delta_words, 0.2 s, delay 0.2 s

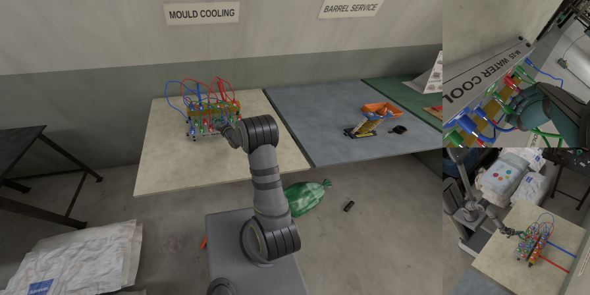R -10 557 646, 13 14 98, -99 5 13, 8, tips 13 29 104, 21 50 105, 5 49 105. Base. Head -9 52. Camera 676, 0 78 62, 100 0 0

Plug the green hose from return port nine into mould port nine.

R left 3 down 1 away 4 tipaway 0 close 8t503523490i498489496m499488494 B500500500
